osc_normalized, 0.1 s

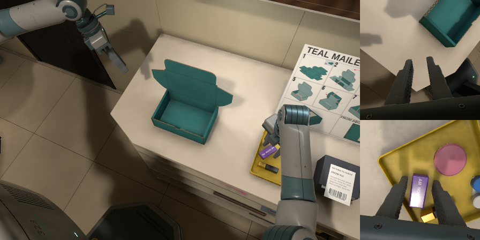R 695 -305 23, 0 0 -100, -35 -94 0, 46. L 579 279 218, 8 -34 -94, -46 -85 27, 26. Base. Camera 282 -291 934, 31 33 -89, 61 -79 -9

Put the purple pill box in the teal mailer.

[-0.003, -0.001, -0.003, 0.000, 0.000, 0.000, 0.28, 0.000, 0.000, 0.000, 0.000, 0.000, 0.000, 0.59, 0.000, 0.000, 0.000]
